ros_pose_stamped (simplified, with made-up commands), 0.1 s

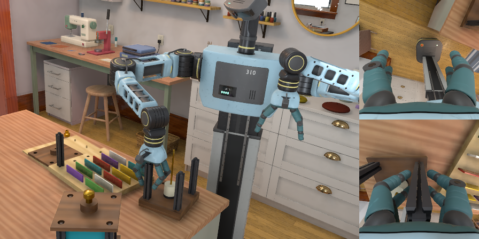R 511 -192 81, 0 0 -100, -17 -99 0, 29, tips 19 -22 130, 19 22 131, -19 20 130, -19 -20 130. L 370 169 277, 0 0 -100, 0 -100 0, 112, tips 19 66 131, 19 -66 131, -19 -66 131, -19 66 131. Base. Camera 1513 147 712, -90 -24 -36, -28 96 8
right_pose: {position: {x: 0.5105, y: -0.1924, z: 0.0806}, orientation: {x: -0.996, y: 0.085, z: 0.002, w: 0.002}}
right_gripper: {position: 0.0285}
right_thumb: {thumb_x: 0.0185, thumb_y: -0.0223, thumb_z: 0.1304}
right_index: {index_x: 0.0186, index_y: 0.0224, index_z: 0.1310}
right_middle: {middle_x: -0.0186, middle_y: 0.0197, middle_z: 0.1300}
right_ring: {ring_x: -0.0186, ring_y: -0.0200, ring_z: 0.1301}
left_pose: {position: {x: 0.3699, y: 0.1694, z: 0.2774}, orientation: {x: -1.000, y: 0.000, z: 0.001, w: 0.000}}
left_gripper: {position: 0.1117}
left_thumb: {thumb_x: 0.0186, thumb_y: 0.0661, thumb_z: 0.1310}
left_index: {index_x: 0.0186, index_y: -0.0661, index_z: 0.1310}
left_middle: {middle_x: -0.0186, middle_y: -0.0661, middle_z: 0.1310}
left_ring: {ring_x: -0.0186, ring_y: 0.0661, ring_z: 0.1310}
base: {forward: 0.0000, left: 0.0000, turn_left: 0.000}

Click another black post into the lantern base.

right_pose: {position: {x: 0.5103, y: -0.1924, z: 0.0990}, orientation: {x: -0.996, y: 0.085, z: 0.002, w: 0.002}}
right_gripper: {position: 0.0287}
right_thumb: {thumb_x: 0.0185, thumb_y: -0.0223, thumb_z: 0.1314}
right_index: {index_x: 0.0186, index_y: 0.0224, index_z: 0.1309}
right_middle: {middle_x: -0.0186, middle_y: 0.0220, middle_z: 0.1312}
right_ring: {ring_x: -0.0186, ring_y: -0.0219, ring_z: 0.1312}
left_pose: {position: {x: 0.3699, y: 0.1693, z: 0.2773}, orientation: {x: -1.000, y: 0.000, z: 0.000, w: 0.001}}
base: {forward: -0.0002, left: -0.0001, turn_left: 0.000}
